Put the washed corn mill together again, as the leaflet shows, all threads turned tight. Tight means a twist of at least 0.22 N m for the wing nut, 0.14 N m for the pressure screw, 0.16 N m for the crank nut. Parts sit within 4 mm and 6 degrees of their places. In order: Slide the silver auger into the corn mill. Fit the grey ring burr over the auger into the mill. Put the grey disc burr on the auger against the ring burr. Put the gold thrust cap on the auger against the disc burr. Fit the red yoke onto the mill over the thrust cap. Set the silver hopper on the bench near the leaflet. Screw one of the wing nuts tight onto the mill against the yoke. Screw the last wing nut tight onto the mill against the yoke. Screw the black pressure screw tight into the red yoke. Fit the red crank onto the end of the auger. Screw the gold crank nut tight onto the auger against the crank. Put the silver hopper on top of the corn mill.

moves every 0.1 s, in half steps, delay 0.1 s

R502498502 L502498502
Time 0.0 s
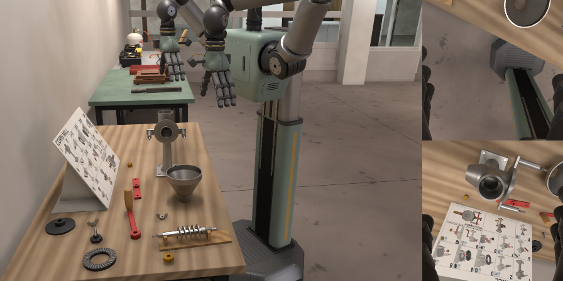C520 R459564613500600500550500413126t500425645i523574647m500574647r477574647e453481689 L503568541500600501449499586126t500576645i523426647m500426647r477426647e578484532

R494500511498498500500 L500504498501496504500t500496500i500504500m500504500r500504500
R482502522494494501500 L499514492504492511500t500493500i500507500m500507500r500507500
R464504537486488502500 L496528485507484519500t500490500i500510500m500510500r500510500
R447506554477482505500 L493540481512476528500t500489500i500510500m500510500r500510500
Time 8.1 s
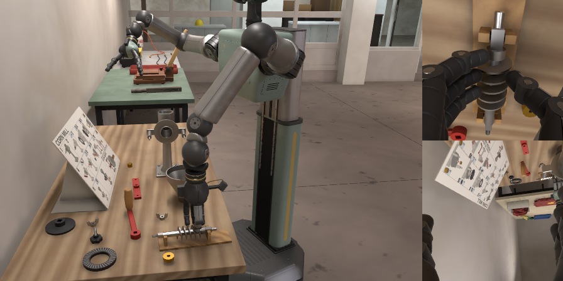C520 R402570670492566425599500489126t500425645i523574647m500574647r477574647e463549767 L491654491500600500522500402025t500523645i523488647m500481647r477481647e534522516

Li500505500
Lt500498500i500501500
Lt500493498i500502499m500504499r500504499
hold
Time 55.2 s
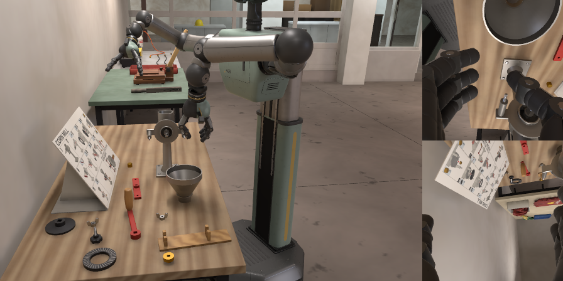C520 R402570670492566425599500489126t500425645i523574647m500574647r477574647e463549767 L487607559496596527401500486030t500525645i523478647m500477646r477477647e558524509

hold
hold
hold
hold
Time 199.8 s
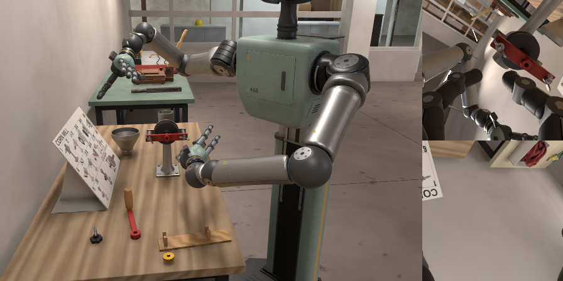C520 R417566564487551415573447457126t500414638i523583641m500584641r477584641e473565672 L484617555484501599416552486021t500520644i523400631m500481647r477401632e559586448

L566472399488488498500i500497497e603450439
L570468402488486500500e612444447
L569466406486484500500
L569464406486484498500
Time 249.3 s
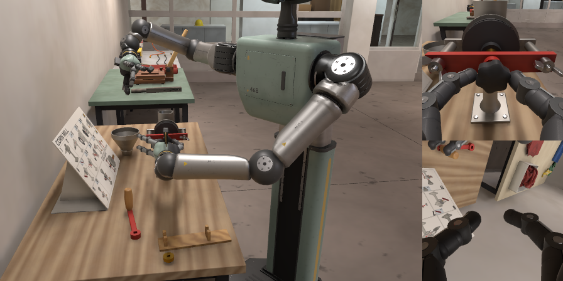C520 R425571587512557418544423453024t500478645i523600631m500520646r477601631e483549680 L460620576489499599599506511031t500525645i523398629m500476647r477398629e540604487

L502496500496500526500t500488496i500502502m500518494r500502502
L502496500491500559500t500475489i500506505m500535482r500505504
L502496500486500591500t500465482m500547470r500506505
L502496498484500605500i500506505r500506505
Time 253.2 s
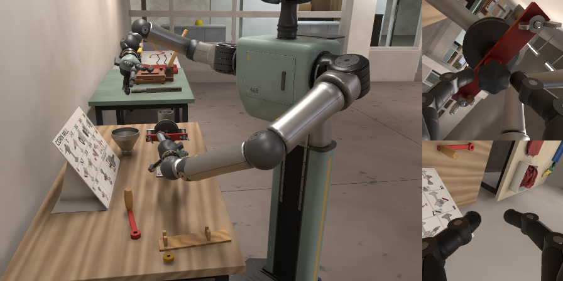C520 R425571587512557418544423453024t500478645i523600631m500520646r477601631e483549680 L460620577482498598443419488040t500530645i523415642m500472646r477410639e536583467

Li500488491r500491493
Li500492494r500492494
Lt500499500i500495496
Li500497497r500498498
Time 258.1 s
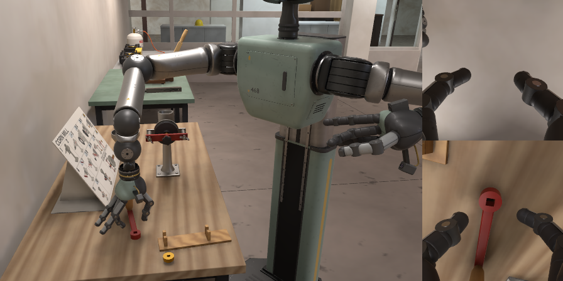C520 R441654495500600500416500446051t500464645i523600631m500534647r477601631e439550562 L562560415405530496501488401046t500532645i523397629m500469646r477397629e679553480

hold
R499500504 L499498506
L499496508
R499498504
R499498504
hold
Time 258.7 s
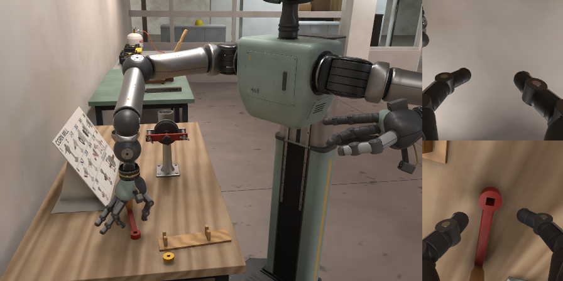C520 R441654496500600500416500446051t500464645i523600631m500534647r477601631e439550562 L562559415405530496501488401046t500532645i523397629m500469646r477397629e679553481

Rt500501500i500502498m500499500r500502498
R502506502
R501516504t500507499i500501499m500489498r500501499
R501530504t500501500i500503497m500499500r500502498e505514493
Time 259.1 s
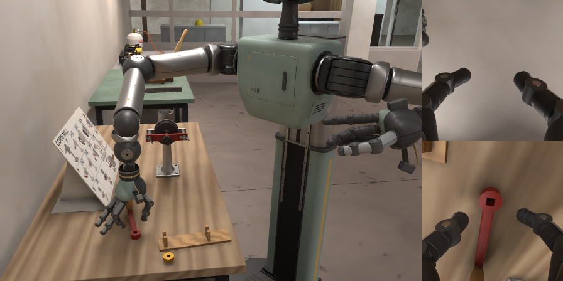C520 R441655496500600500416500446050t500465645i523599632m500533647r477601631e439551562 L562559415405530496501488401046t500532645i523397629m500469646r477397629e679553480

R503538505t500501500m500499500e506520489
R501538504t500501501m500502501r500503497e507520493
R502532502
R502520502
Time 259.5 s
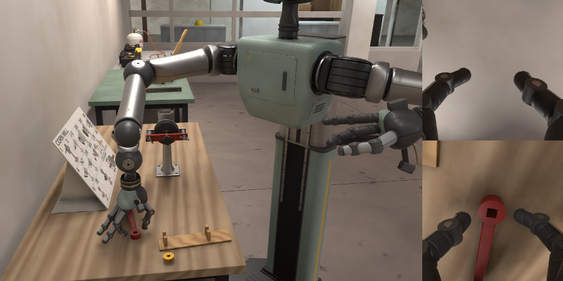C520 R442663496500600500415500447045t500467645i523599632m500530646r477600631e440554561 L562559415405530496501488401046t500532645i523397629m500469646r477397629e679553480

R502512502r500504497
hold
Rr500502498
hold
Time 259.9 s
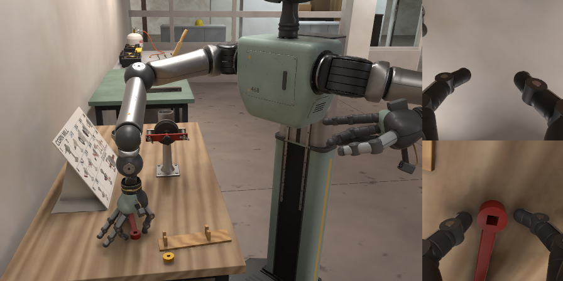C520 R442665496500600500416500446044t500469645i523599632m500530647r477603629e441556560 L562559415405530496501488401046t500532645i523397629m500469646r477397629e679553481

hold
Rt500504500m500497500
Rt500506500m500495500
Rm500495500
Rt500506500m500495500
Rt500506500m500495500
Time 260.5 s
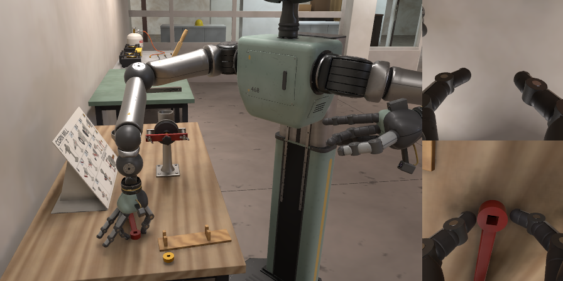C520 R442665496500600500416500446034t500473645i523599632m500526647r477603629e441556560 L562559415405530496501488401046t500532645i523397629m500469646r477397629e679553481

Rt500506500m500495500
Rt500506500m500495500
Rt500511496i500502498m500484494r500498502
Rt500523490i500499500m500466483r500494505
Rt500533482i500497503m500452469
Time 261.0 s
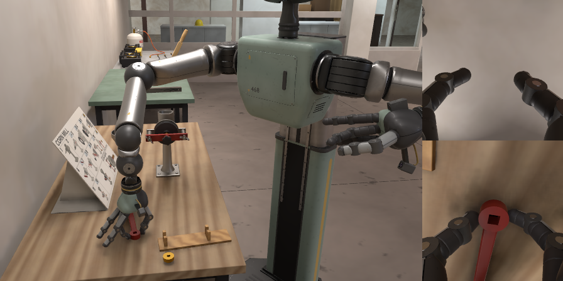C520 R442665496500600500416500446027t500478646i523599632m500523647r477602629e441556560 L562559415405530496501488401046t500532645i523397629m500469646r477397629e679553481

Ri500495504m500454470r500494505
Rt500532482i500495503m500453470r500494505
Rt500532483i500495503r500494505
Ri500496503r500493505
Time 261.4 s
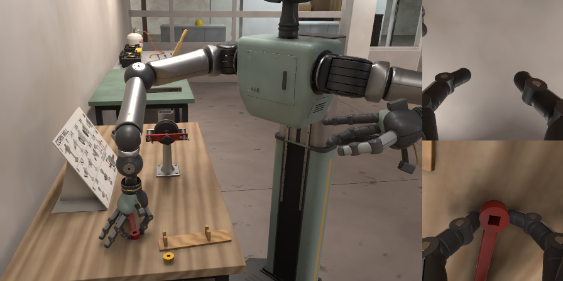C520 R442665496500600500416500447024t500480644i523593637m500522646r477596635e441556560 L562559415405530496501488401046t500532645i523397629m500469646r477397629e679553481

Ri500493504m500452470
R499494504496500499500
R499486504492500497500i500497502r500497502
R497474506484500496500i500497502r500497502
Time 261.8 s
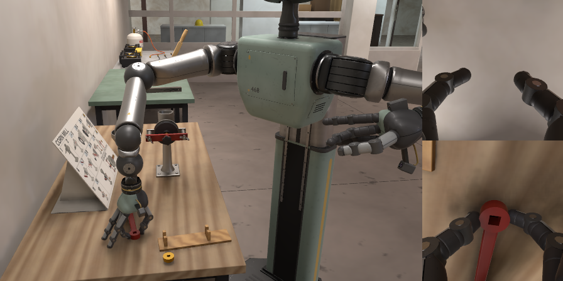C520 R442665496500600499415500447024t500480644i523585642m500522646r477589640e440556561 L562559415405530496501488401046t500532645i523397629m500469646r477397629e679553481

R497460508475500492500
R500448514467498489500i500499500
R501440520464496486500
R502436529460494484500i500500499e474488628
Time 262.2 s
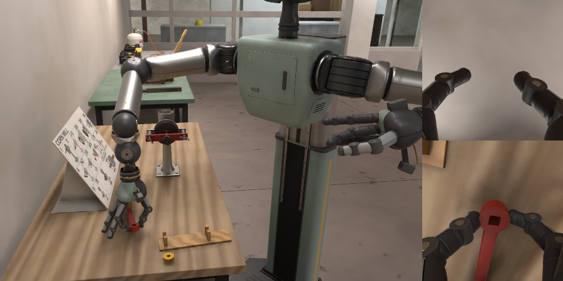C520 R442657497505598483416495447024t500480644i523583643m500522646r477586642e434554577 L562559415405530496501488401046t500532645i523397629m500469646r477397629e679553481

R505440535458492483500i500497501e485490633
R508444542460490484500i500495502e498504631
R509448548460486482500e509508627
R508454554461486480500e518508620
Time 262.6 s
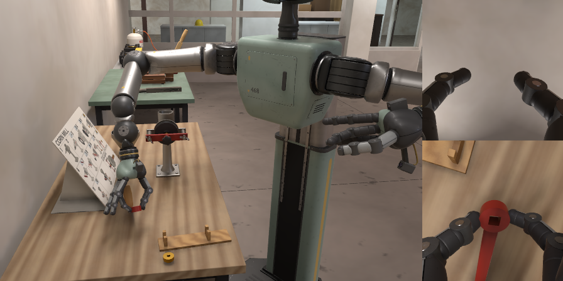C520 R443644503518587455418488444024t500480644i523581643m500522646r477586642e431553606 L562559415405530496501488401046t500532645i523397629m500469646r477397629e679553480

R508458556461486480500e524508607
R509462556463484480500
R511466556463484478500
R509470556461484476500
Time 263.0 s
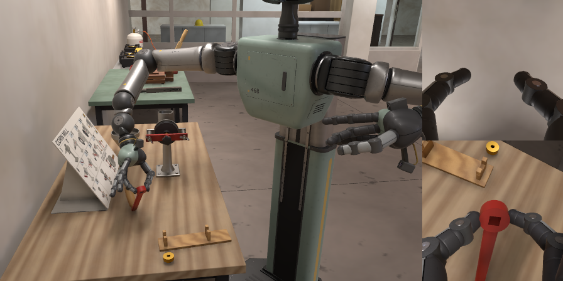C520 R445635515535567435422482440024t500480644i523579644m500522646r477586642e436554630 L562559416405530496501488401046t500532645i523397629m500469646r477397629e679554480

R508474554462484474500
R508480550464486474500
R509484544464488472500
R506488537464490472500
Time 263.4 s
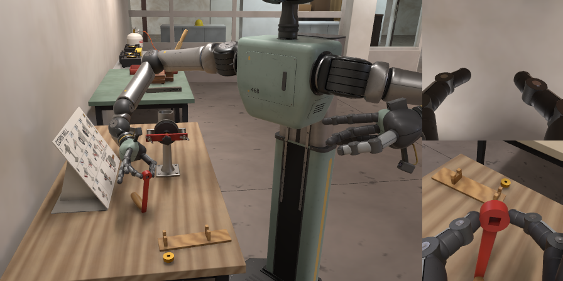C520 R448629526552538424425478437024t500480644i523579644m500522646r477586642e441557641 L562559415405530496501488401046t500532645i523397629m500469646r477397629e679554480

R506494527466492474500
R505494517471494477500
R504486511478496482500
R503476505485498490500
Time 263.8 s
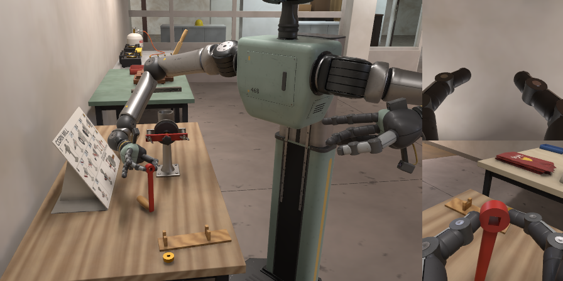C520 R449627532562508422425476439024t500480644i523579644m500522646r477586642e443564640 L562559415405530496501488401046t500532645i523397629m500469646r477397629e679554480

R502468502
R502472502
R502484502
hold
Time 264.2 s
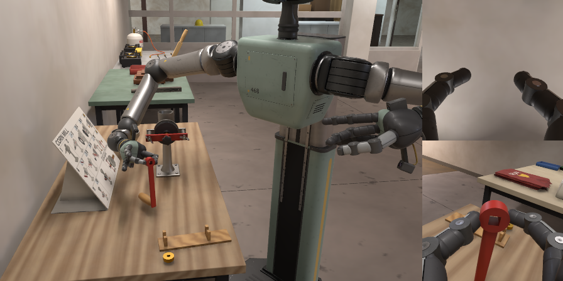C520 R449621532562500422424476439024t500480644i523579644m500522646r477586642e444565641 L562559415405530496501488401046t500532645i523397629m500469646r477397629e679554480

R500498500
hold
R499494506
R492484515504500501500
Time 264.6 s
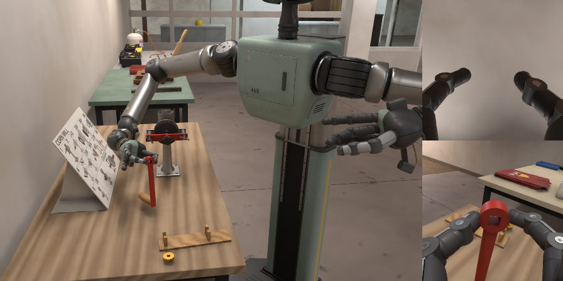C520 R449621532562500422424476439024t500480644i523579644m500522646r477586642e444565641 L562559415405530496501488401046t500532645i523397629m500469646r477397629e679554480

R480472527508502503500
R468458539509502507500
R456448552511504508500
R447438565515504510500
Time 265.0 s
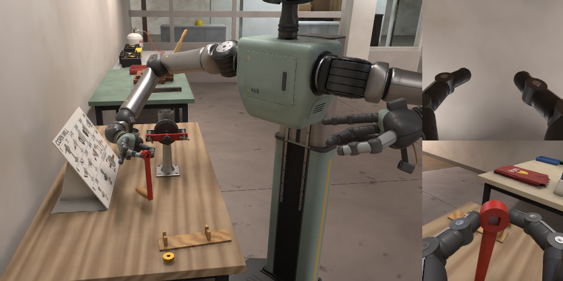C520 R445616537562505421424477439024t500480644i523579644m500522646r477586642e445560646 L562559415405530496501488401046t500532645i523397629m500469646r477397629e679554480

R446436577517506511500
R446440587516508513500
R451448596513510510500
R456458600509512509500
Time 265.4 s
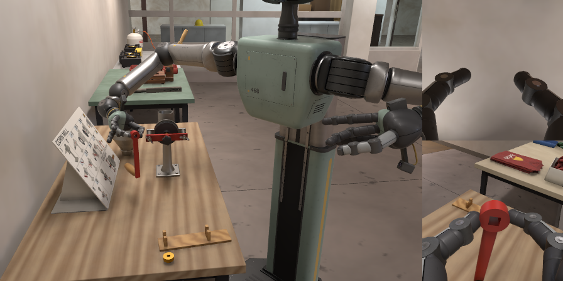C520 R433603554556519420423478441024t500480644i523579644m500522646r477586642e453549658 L562559415405530496501488401046t500532645i523397629m500469646r477397629e679554480

R463468608507514507500e546480546
R472478613503514507500
R482486615499516504500
R490496616496518501500
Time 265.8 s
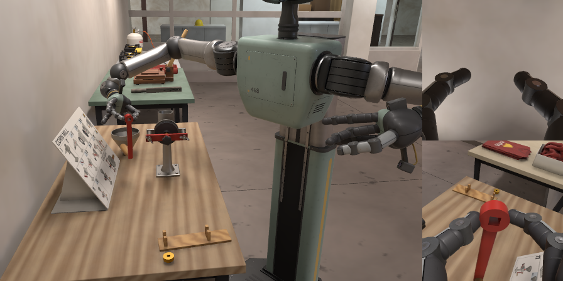C520 R424596577546526415418476448024t500480644i523579644m500522646r477586642e464544668 L562559416405530496501488401046t500532645i523397629m500469646r477397629e679553480

R498504617494520499500
R504512616490522496500
R512520615489520494500 L502500500
R519524614487520494500
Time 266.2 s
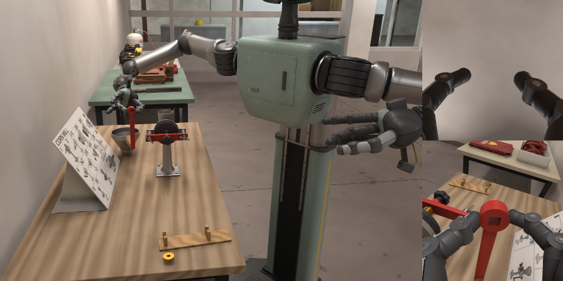C520 R423597602532521408411475463024t500480644i523579644m500522646r477586642e477541677 L562559416405530496501488401046t500532645i523397629m500469646r477397629e679553480

R525530611487518494500
R532534606491514495500
R536538605495508495500
R541540601
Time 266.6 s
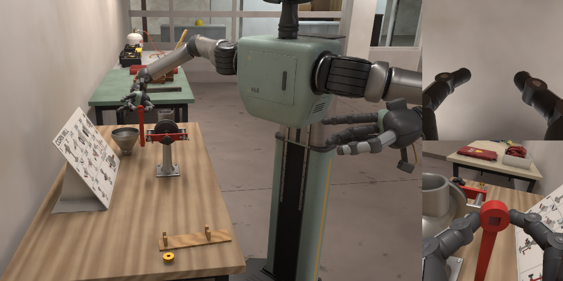C520 R428604627520511403406476478024t500480644i523579644m500522646r477586642e487544681 L562559416405530496501488401046t500532645i523397629m500469646r477397629e679553480

R546542596500500500500
R553546589
R555544573
R552540555e505518505
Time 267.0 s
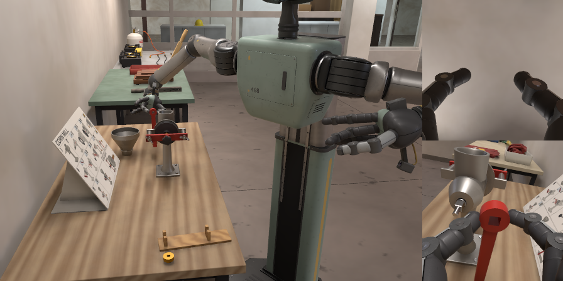C520 R438613648519510402405476480024t500480644i523579644m500522646r477586642e485544681 L562559416405530496501488401046t500532645i523397629m500469646r477397629e679553480

R543528523e512510504
R532516489
R521506467
R510500463
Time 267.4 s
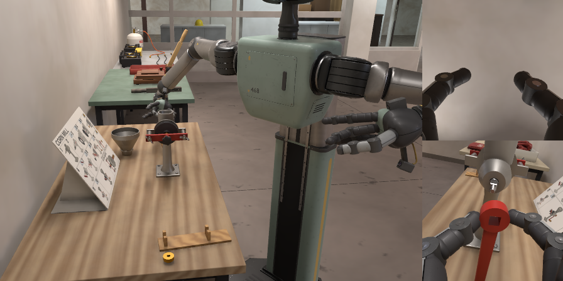C520 R448620654519510402405477479024t500480644i523579644m500522646r477586642e487546682 L562559416405530496501488401046t500532645i523397629m500469646r477397629e679553480

R506498473
R502498486
hold
hold
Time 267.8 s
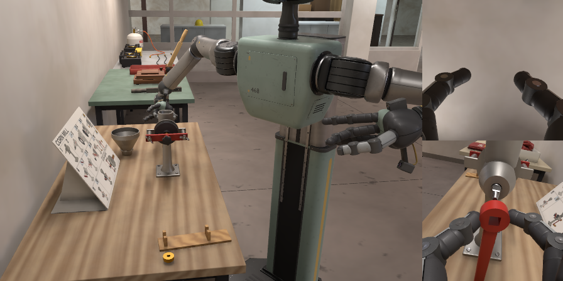C520 R449620648519510402405477479024t500480644i523579644m500522646r477586642e489545682 L562559416405530496501488401046t500532645i523397629m500469646r477397629e679553480

Rt500531484i500499501m500452469
hold
hold
R500498498
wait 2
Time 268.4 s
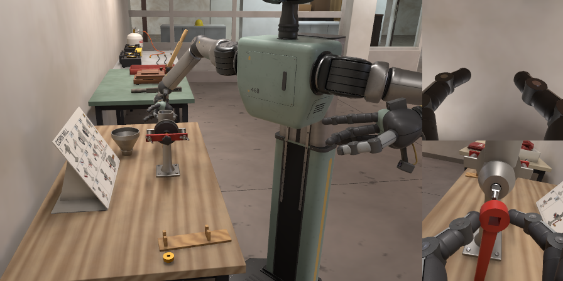C520 R449620648519510402405477479024t500480644i523578645m500522646r477586642e489545682 L562559416405530496501488401046t500532645i523397629m500469646r477397629e679553480

R502498498
hold
hold
R503496496500504500500
R505496491498510502500
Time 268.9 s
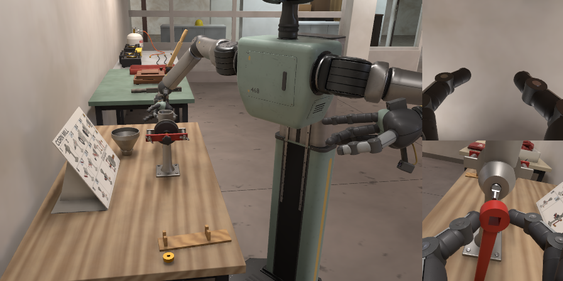C520 R449620648519510402405477479024t500480644i523578645m500522646r477586642e489545682 L562559416405530496501488401046t500532645i523397629m500469646r477397629e679553480

R508496485498514502500
R509494481498516502500
R507494481498512502500
R507496481
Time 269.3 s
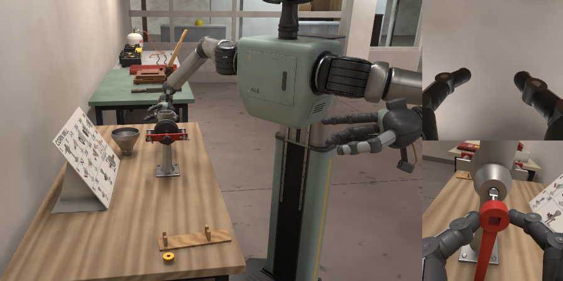C520 R450620645510508401404475488024t500480644i523578645m500522646r477586642e498546685 L562559416405530496501488401046t500532645i523397629m500469646r477397629e679553480

R503498480500502500500
R503498480
R503498482
R503498482
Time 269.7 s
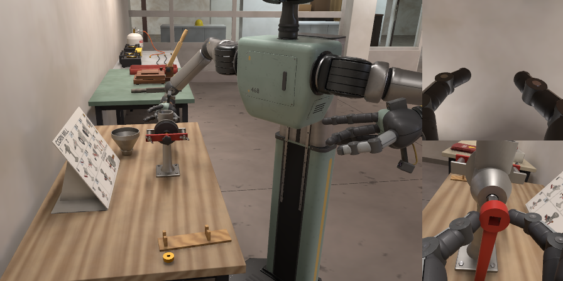C520 R451620640507508401403475491024t500480644i523578645m500522646r477586642e502547686 L562559416405530496501488401046t500532645i523397629m500469646r477397629e679553480

R503498480
R505498481
R505498483
R503496482
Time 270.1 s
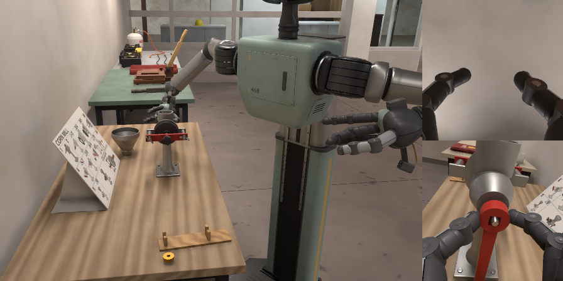C520 R452620637507508401404475491024t500480644i523578645m500522646r477586642e504548686 L562559416405530496501488401046t500532645i523397629m500469646r477397629e679553480

R502498486
R501498492
R501498496
hold
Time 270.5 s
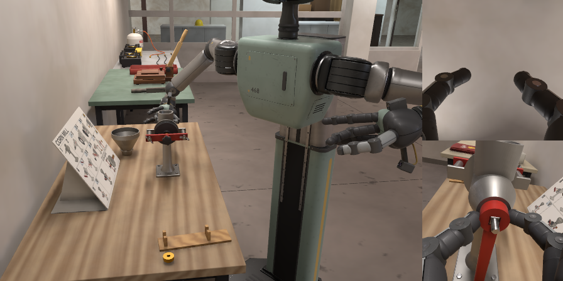C520 R452620634507508401403475491024t500480644i523578645m500522646r477586642e505548686 L562559416405530496501488401046t500532645i523397629m500469646r477397629e679553480

hold
Rt500518493m500470487
Rt500502500m500497500
Rt500499500m500500501
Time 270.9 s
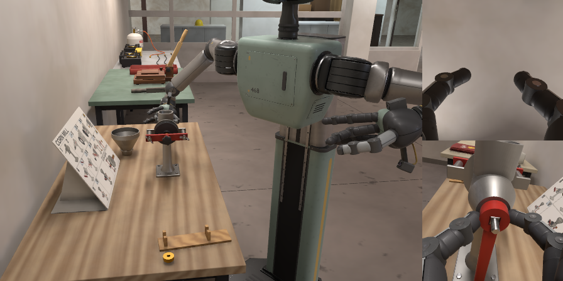C520 R452620634507508401403475491024t500480644i523578645m500522646r477586642e505548686 L562559416405530496501488401046t500532645i523397629m500469646r477397629e679553480

Rm500501500
Rt500500499
Rt500500499m500500499
Rt500496499m500503499
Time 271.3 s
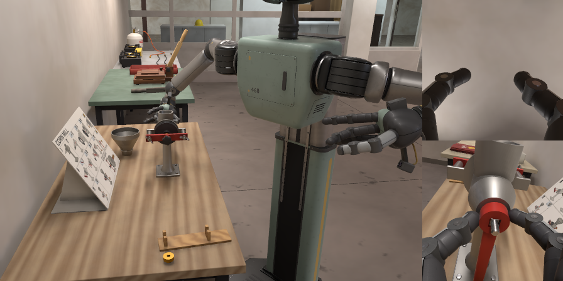C520 R452619634507508401404475491029t500478645i523578645m500524647r477586642e505548686 L562559416405530496501488401046t500532645i523397629m500469646r477397629e679553480

Rt500490500i500512493m500508499r500508495
Rt500488501i500517490m500509500r500512491
Rt500492501i500517489m500505501
Rt500496501i500513491m500501501r500510492
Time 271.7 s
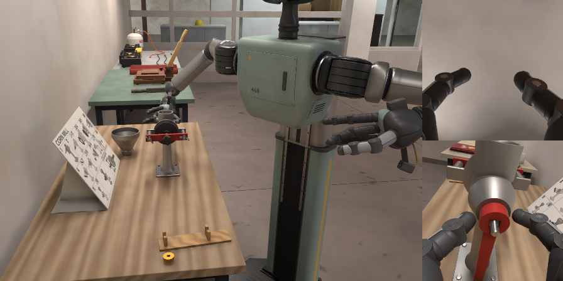C520 R452619633507508401404475491042t500471644i523587641m500530646r477592638e505548686 L562559416405530496501488401046t500532645i523397629m500469646r477397629e679553480

Rt500499500i500509493
Ri500507495r500505496
hold
hold
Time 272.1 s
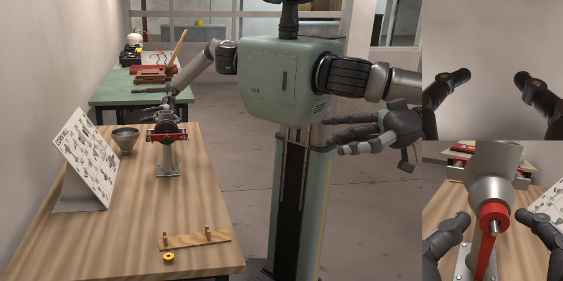C520 R452619634507508401404475491047t500467645i523600631m500532647r477601630e505548686 L562559416405530496501488401046t500532645i523397629m500469646r477397629e679553480

R500500516
R497498532
R495498544
R494498550t500498500m500501500
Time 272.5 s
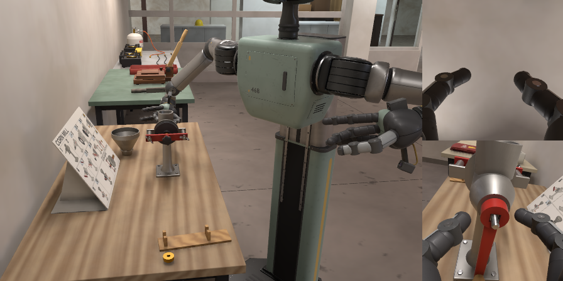C520 R452619637507508401404475491047t500467645i523602629m500531647r477603629e504547686 L562559416405530496501488401046t500532645i523397629m500469646r477397629e679553480

R493494556t500497500m500503500
R494484552
R495466532502500498500
R497446508505498497500
